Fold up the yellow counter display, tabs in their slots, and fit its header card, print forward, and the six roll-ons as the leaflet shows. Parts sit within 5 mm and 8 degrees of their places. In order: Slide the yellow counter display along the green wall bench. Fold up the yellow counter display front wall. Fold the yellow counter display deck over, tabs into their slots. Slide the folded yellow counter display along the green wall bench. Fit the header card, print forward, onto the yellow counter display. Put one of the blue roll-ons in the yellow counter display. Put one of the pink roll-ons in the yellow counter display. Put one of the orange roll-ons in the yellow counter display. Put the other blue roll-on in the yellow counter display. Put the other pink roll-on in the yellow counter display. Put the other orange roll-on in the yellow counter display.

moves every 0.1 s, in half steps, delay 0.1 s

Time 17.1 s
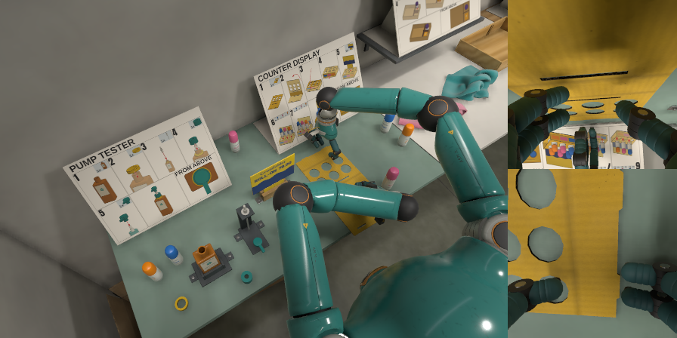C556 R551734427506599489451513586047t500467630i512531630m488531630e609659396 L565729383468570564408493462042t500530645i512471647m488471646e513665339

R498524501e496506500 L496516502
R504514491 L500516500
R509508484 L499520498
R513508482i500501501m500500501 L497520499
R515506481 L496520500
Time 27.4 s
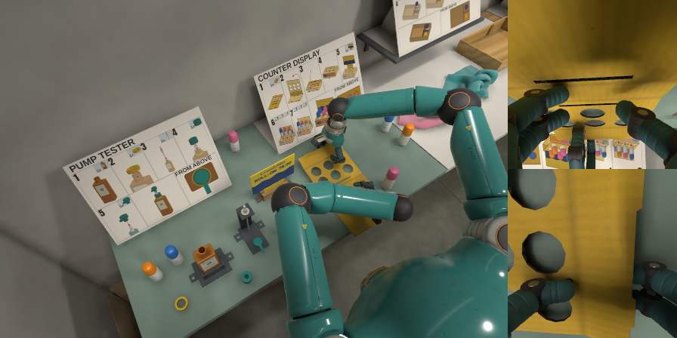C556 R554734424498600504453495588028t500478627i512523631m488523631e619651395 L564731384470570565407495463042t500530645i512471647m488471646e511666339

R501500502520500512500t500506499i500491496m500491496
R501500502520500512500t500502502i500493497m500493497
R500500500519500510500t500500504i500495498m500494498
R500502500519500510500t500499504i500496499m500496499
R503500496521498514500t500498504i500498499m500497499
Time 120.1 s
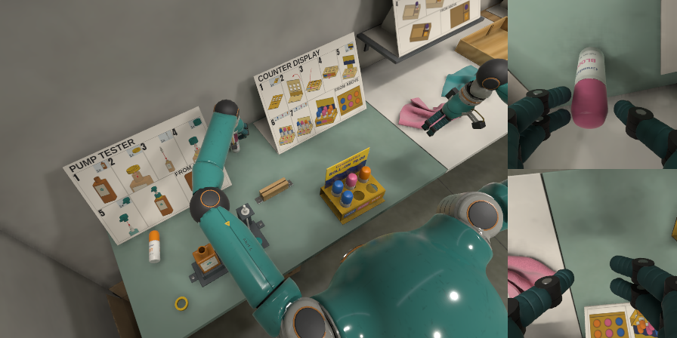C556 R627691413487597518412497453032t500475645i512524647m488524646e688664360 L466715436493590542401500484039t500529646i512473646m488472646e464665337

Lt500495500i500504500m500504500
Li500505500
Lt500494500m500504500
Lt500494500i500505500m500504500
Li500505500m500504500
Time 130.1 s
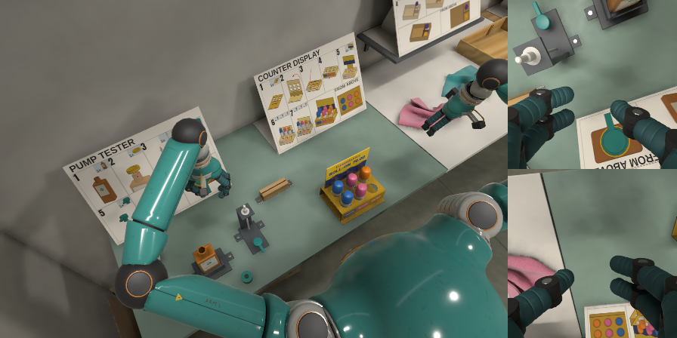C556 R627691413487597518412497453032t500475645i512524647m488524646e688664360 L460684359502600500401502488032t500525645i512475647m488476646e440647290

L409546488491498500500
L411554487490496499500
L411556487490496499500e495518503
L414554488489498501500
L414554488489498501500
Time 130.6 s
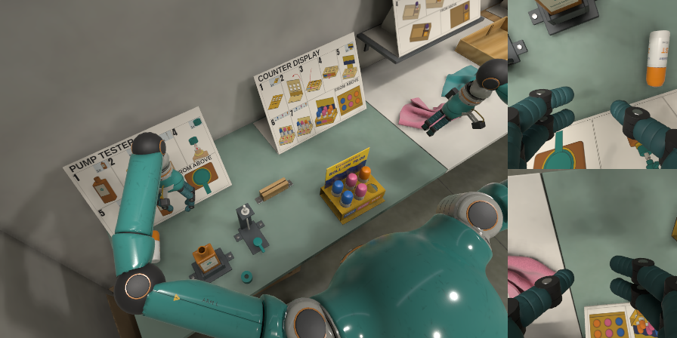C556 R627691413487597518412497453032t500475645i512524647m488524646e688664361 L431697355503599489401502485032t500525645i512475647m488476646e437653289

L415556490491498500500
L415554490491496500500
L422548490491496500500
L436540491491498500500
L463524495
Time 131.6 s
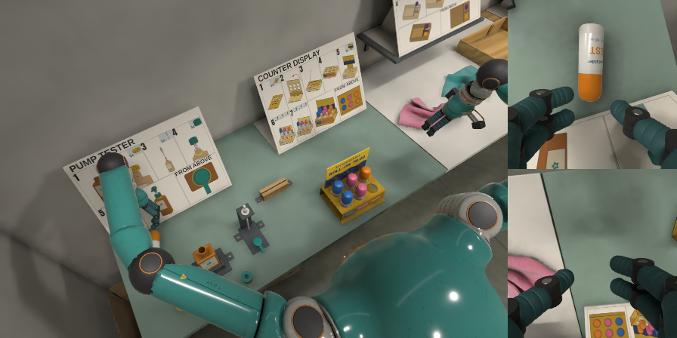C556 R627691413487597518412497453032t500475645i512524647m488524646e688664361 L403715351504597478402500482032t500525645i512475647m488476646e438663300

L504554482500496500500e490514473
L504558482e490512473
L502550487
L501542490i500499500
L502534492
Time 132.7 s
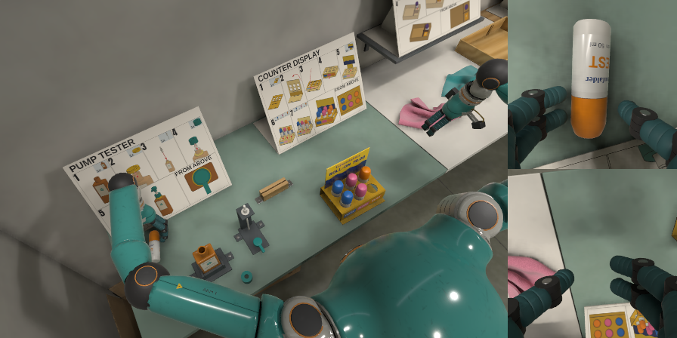C556 R627691413487597518412497453032t500475645i512524647m488524646e688664360 L404731347505597478402500480046t500532645i512469647m488469646e435668293

Lt500488500i500512500m500511500
Lt500498500i500501500m500501500
Lt500494498i500505498m500504499
Lt500486495i500511496m500510497
Lt500479491i500517494m500516494
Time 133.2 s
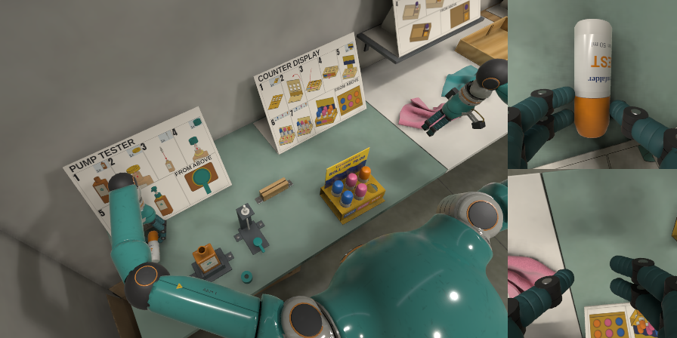C556 R627691413487597518412497453032t500475645i512524647m488524646e688664360 L404731347505597478402500480029t500523645i512477646m488477646e435668293

Lm500515495
Lt500480492i500517495m500516495
hold
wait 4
L500494500
L500468500504498503500
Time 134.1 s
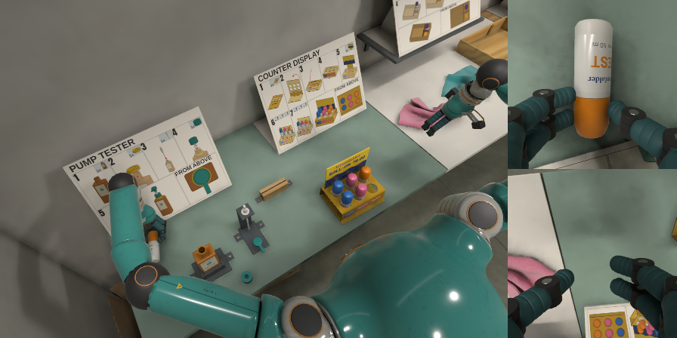C556 R627691413487597518412497453032t500475645i512524647m488524646e688664360 L404731347505597478402500480026t500521645i512478646m488478646e435668294

L499442498509498504500
L498440496519494510500
L497454495528492514500
L496468493533492514500
L496476493533492514500
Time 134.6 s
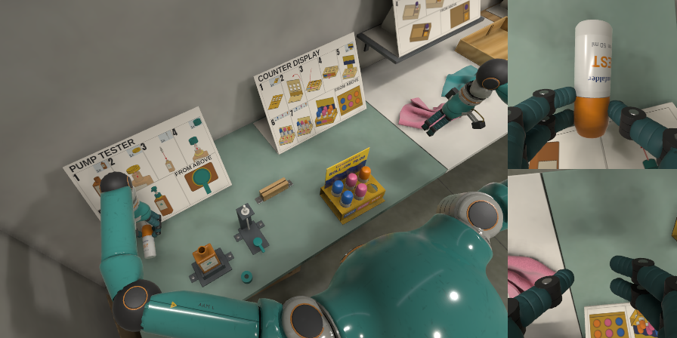C556 R627691413487597518412497453032t500475645i512524647m488524646e688664360 L404718347497600495403496475026t500521645i512478646m488478646e434662283

L498480492531492515500
L499480494533492514500
L497480495534492516500
L496482493534492516500
L496482493533492514500
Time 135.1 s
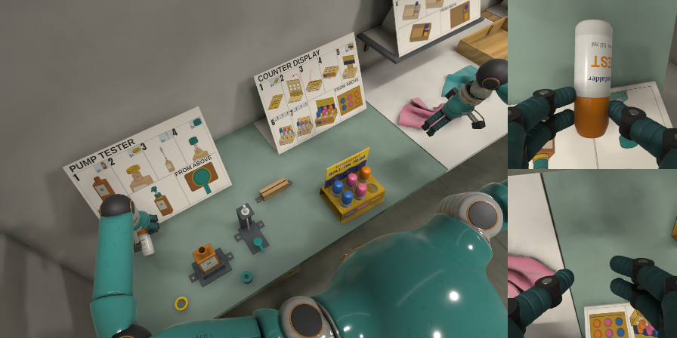C556 R627691413487597518412497453032t500475645i512524647m488524646e688664360 L403713346483596522406491467026t500521645i512478646m488478646e435659262

L497484495533492514500
L497488495534490516500
L497494495534490516500
L496498493533492514500
L496498493531492515500
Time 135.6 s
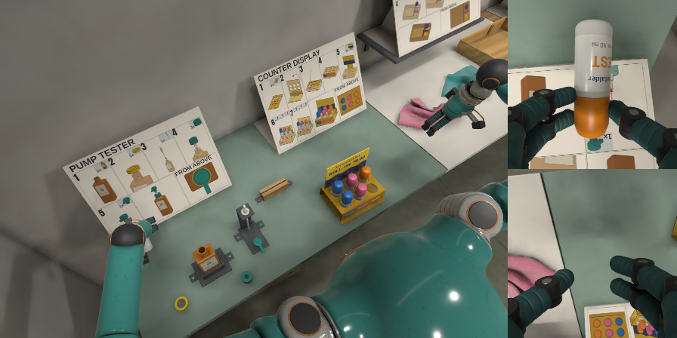C556 R627691413487597518412497453032t500475645i512524647m488524646e688664360 L401709345466579550411490455026t500521645i512478646m488478646e440657245

L497500495532492517500e521500459
L497502495534492516500
L497502495533492514500
L497502495530492513500
L498504496528492514500
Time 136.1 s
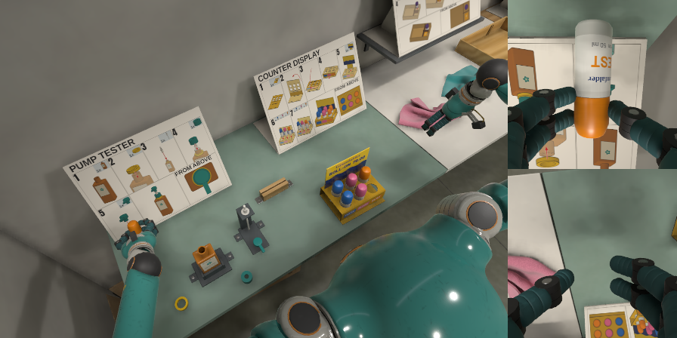C556 R627691413487597518412497453032t500475645i512524647m488524646e688664361 L400709344453558566416493446026t500521645i512478646m488478646e445656235

L498502496528492514500e501520486
L496502497528492514500
L496504497528494514500
L498514496527494512500
L498524501521496509500
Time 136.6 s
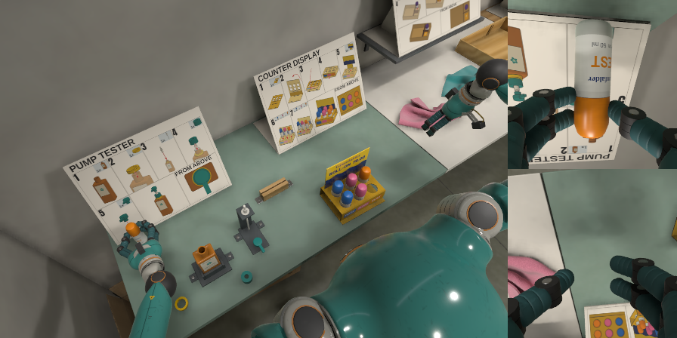C556 R627691413487597518412497453032t500475645i512524647m488524646e688664360 L399710343442533575421497439026t500521645i512478646m488478646e446660232

L499532503510498506500
L500522500
hold
L500500500502500499500
L500500500
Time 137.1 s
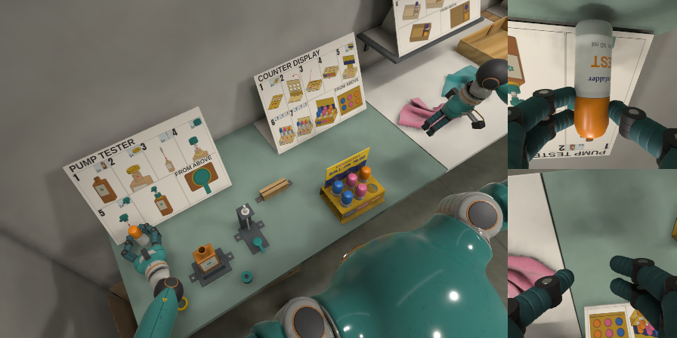C556 R627691413487597518412497453032t500475645i512524647m488524646e688664360 L399715343439523576422500438026t500521645i512478646m488478646e443662236

hold
L500502500498500501500
L500508500
L501514502498500501500
L501516502
L498512501
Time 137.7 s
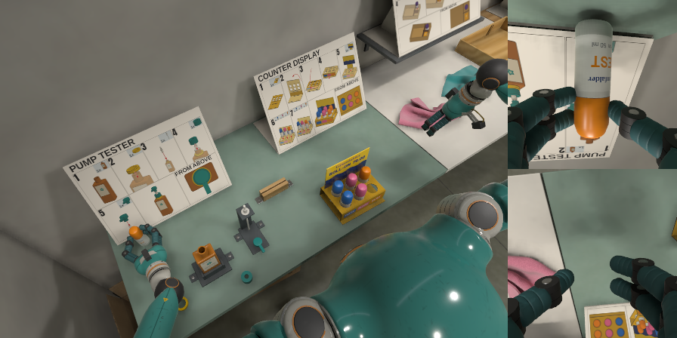C556 R627691413487597518412497453032t500475645i512524647m488524646e688664360 L399717343439523576422499438026t500521645i512478646m488478646e442661237

L497506499
L500502500
Lt500481493i500517494m500517494
hold
hold
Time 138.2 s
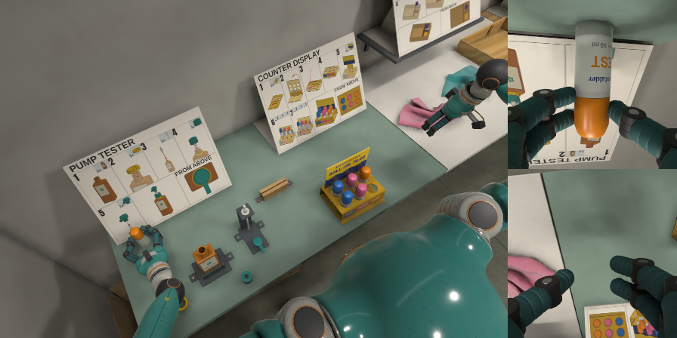C556 R627691413487597518412497453032t500475645i512524647m488524646e688664360 L399719343439523576422499438026t500522645i512478646m488478646e442661239

hold
hold
L502502499
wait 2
Lt500481493i500515495m500516495
L500504500t500491497i500508498m500508498
Lt500501500i500499500m500499500
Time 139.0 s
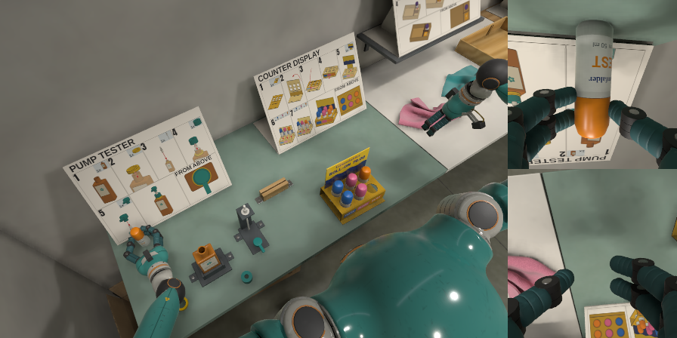C556 R627691413487597518412497453032t500475645i512524647m488524646e688664360 L399719343439523576422499438026t500522645i512479646m488478646e442661239

L499506498t500502500i500498500m500498500
Lt500502500i500497500m500497500
Lt500503500i500496500m500497500
L503496496t500505500i500494500m500495500
L518482479t500505500
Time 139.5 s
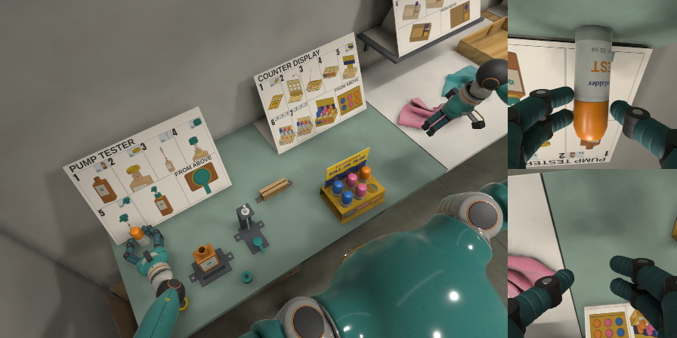C556 R627691413487597518412497453032t500475645i512524647m488524646e688664360 L399719343439523576422499438034t500526645i512475647m488474646e442662239

L534466461e535492440
L534440459
L524420469497500499500t500501500m500499500
L509426488492498493500
L498444501485496485500
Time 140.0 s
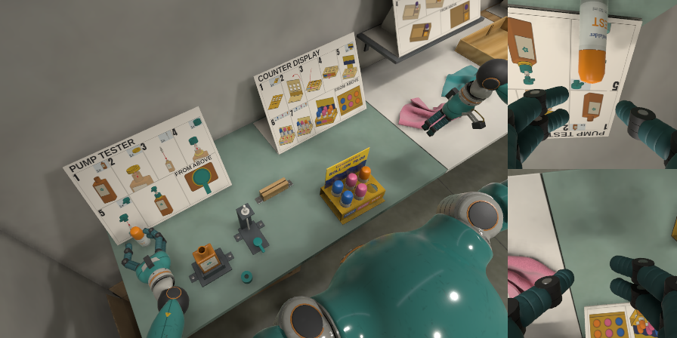C556 R627691412487597518412497453032t500475645i512524647m488524646e688664360 L405707335439524576422499437042t500530645i512471647m488471646e451660225

L495458507481496481500
L491474509480496479500
L491488512479496477500
L488492516475494475500
L486494517473494471500
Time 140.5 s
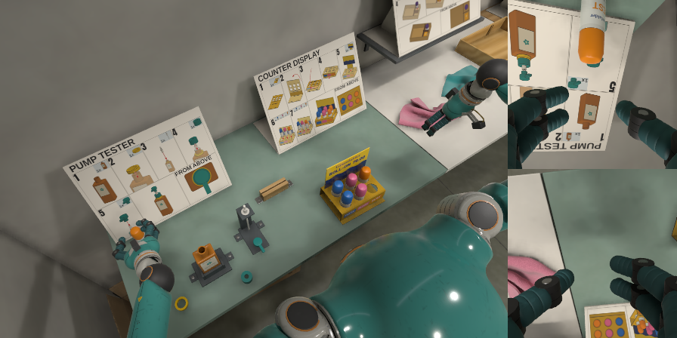C556 R627691413487597518412497453032t500475645i512524647m488524646e688664360 L403697336443549566425501434042t500530645i512471647m488471646e453651227

L487498518470494471500
L486500521467494468500
L486500521465492465500
L485502522464492463500
L483508523464492463500
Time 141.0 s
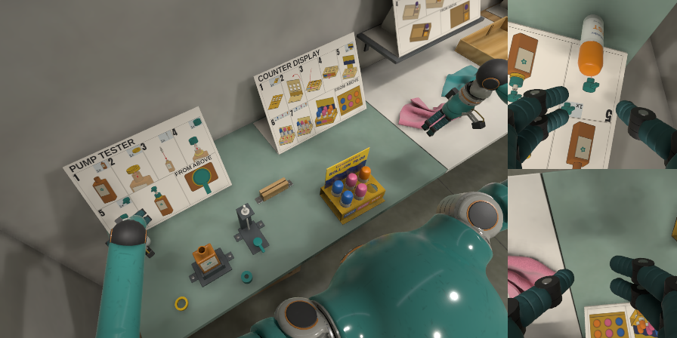C556 R627691413487597518412497453032t500475645i512524647m488524646e688664360 L400697341457578545429502429042t500530645i512471647m488471646e443654241

L480510522462492464500
L480510522462492464500
L488506516473494476500
L496504505488496491500
L498500496
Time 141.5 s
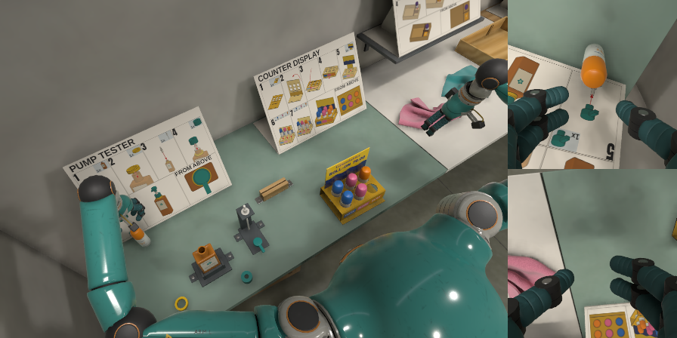C556 R627691413487598518412497453032t500475645i512524647m488524646e688664360 L397700346485598515434501425042t500530645i512471647m488471646e433664270

hold
hold
hold
L499534498i500501500
L497568495t500496499i500503499m500503499
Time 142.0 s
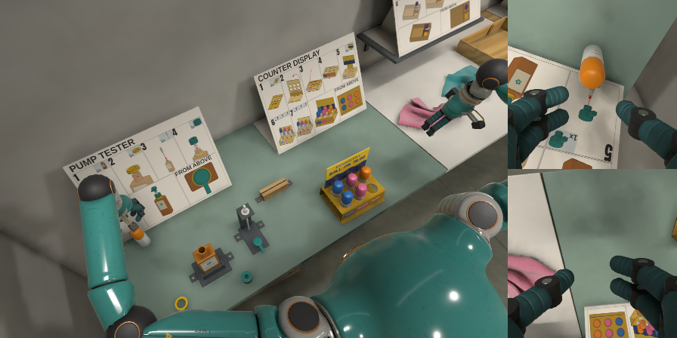C556 R627691413487597518412497453032t500475645i512524647m488524646e688664360 L397701346484598514435500424042t500530645i512471647m488471646e433664271

L497572495t500498500i500502500m500502500
L499556498500500500500t500496500i500503500m500503500
L502532499t500500501i500500501m500500501
hold
hold
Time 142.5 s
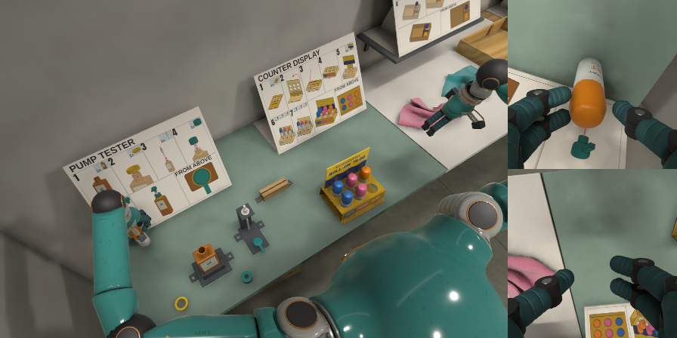C556 R627691413487597518412497453032t500475645i512524647m488524646e688664360 L396715345484598514435500424037t500527645i512473647m488473647e433668268

Lt500501500
hold
hold
L498498501
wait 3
Lt500495500i500506500m500506500
hold
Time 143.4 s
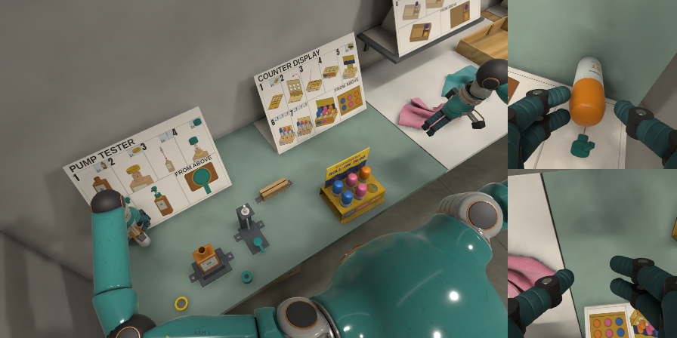C556 R627691413487597518412497453032t500475645i512524647m488524646e688664360 L396715345484598514435500424039t500529646i512472647m488472647e433668268

Lt500495500i500506500m500506500
Lt500495500i500506500m500506500
Lt500497499i500503499m500502499
Lt500493497i500507497m500505498
Lt500490496i500509496m500506497
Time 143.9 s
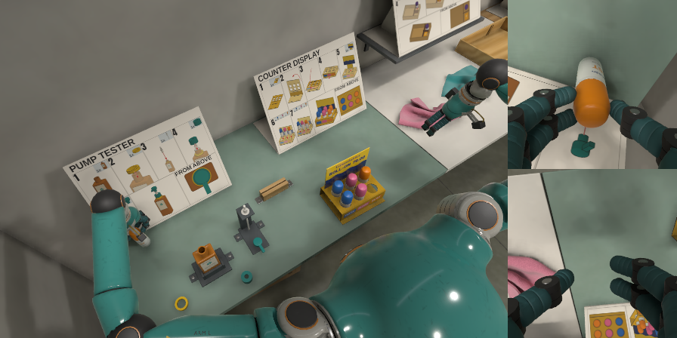C556 R627691413487597518412497453032t500475645i512524647m488524646e688664360 L396715345484598514435500424027t500523646i512478647m488480647e433668268

Li500509497m500506498
Li500509497
Lt500490497i500510497
hold
Lm500506499
L503482496
L505452493
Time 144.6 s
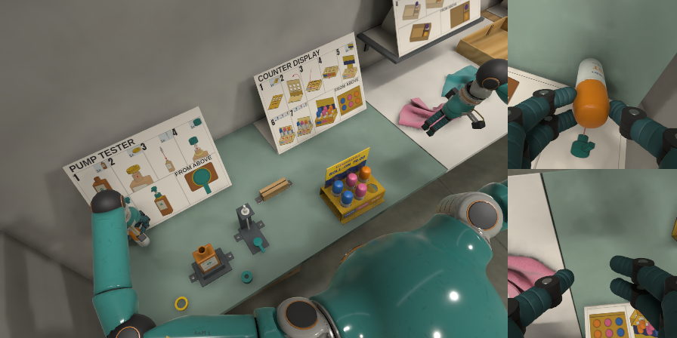C556 R627691413487597518412497453032t500475645i512524647m488524646e688664360 L396715345484598514435500424025t500522645i512478646m488481646e433668268

L515430474500502500500
L530430447t500489497i500511497m500506498
L541432430500504500500t500488496i500512496m500508497
L543436424499506498500t500486495i500513496m500509497
L543436424t500485495i500514496
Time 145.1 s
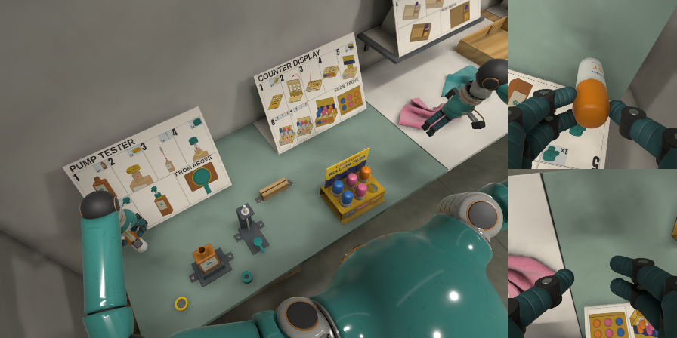C556 R627691413487597518412497453032t500475645i512524647m488524646e688664360 L402699335484598514433500426025t500522645i512478646m488481646e435661258

L542436427499504498500i500515496m500510497
L542436427500504500500
L544436426500504500500
L550436432499504498500e531486452
L560440442499506498500t500486495i500514495m500509497
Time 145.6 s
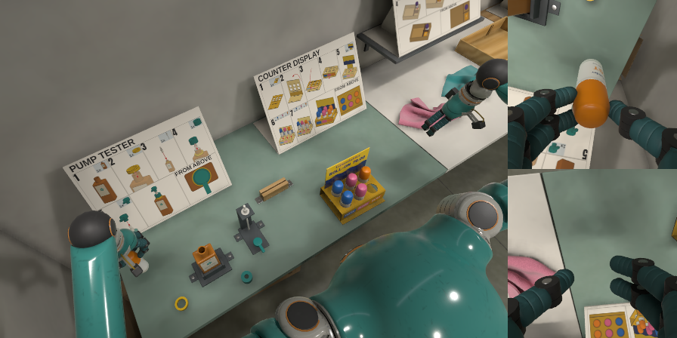C556 R627691413487597518412497453032t500475645i512524647m488524646e688664360 L414681314484598515430500428024t500521645i512479647m488482646e445652239

L572454470499506498500
L585474506497504499500
L594490535497504499500t500487496i500513496m500508498
L595500549499506498500
L594502551
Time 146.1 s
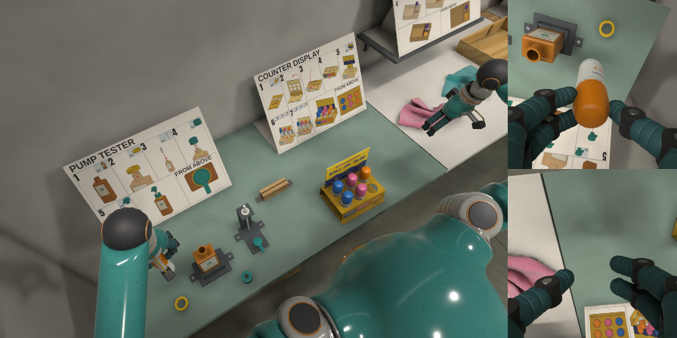C556 R627691413487597518412497453032t500475645i512524647m488524646e688664361 L437671311485598515427499432024t500522645i512479647m488482646e447651236

L596500550501504497500
L596500550501504497500t500488496i500512496m500507498
L596500550499504498500e467506607
L596500550500506500500m500506498e480494609
L596500550i500511496e494478601
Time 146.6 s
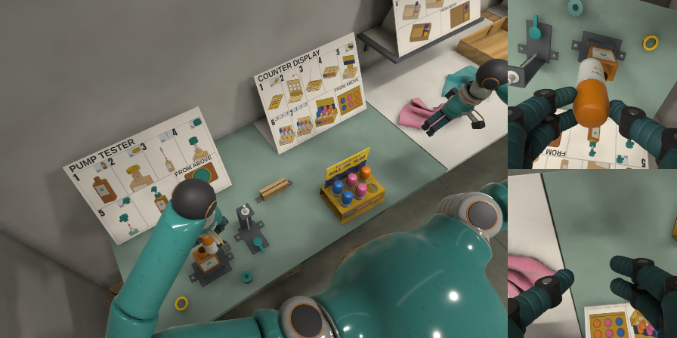C556 R627691413487598518412497453032t500475645i512524647m488524646e688664361 L461671323486598515424500434024t500522645i512479647m488482646e437654259

L596502550499504498500t500489496e508464594
L596500550501506497500e519454585
L596500550e529446578
L595500549499504498500e538442577
L595500549499504498500
